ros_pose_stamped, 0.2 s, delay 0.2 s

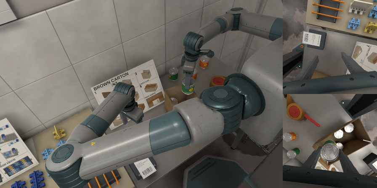R 431 22 279, 0 0 -100, -62 79 1, 64. L 384 403 243, 0 0 -100, 94 35 0, 88. Base. Camera -115 560 1077, 59 -27 -76, -52 -85 -10
right_pose: {position: {x: 0.4314, y: 0.0221, z: 0.2790}, orientation: {x: 0.328, y: -0.945, z: -0.003, w: 0.000}}
right_gripper: {position: 0.0637}
left_pose: {position: {x: 0.3841, y: 0.4028, z: 0.2430}, orientation: {x: 0.572, y: 0.820, z: 0.001, w: 0.001}}
left_gripper: {position: 0.0879}
base: {forward: 0.0000, left: 0.0000, turn_left: 0.000}

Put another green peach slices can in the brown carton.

right_pose: {position: {x: 0.4328, y: 0.0255, z: 0.2384}, orientation: {x: 0.323, y: -0.946, z: -0.002, w: 0.000}}
right_gripper: {position: 0.0540}
left_pose: {position: {x: 0.3836, y: 0.4029, z: 0.2432}, orientation: {x: 0.572, y: 0.820, z: 0.001, w: 0.001}}
base: {forward: 0.0000, left: 0.0001, turn_left: 0.000}
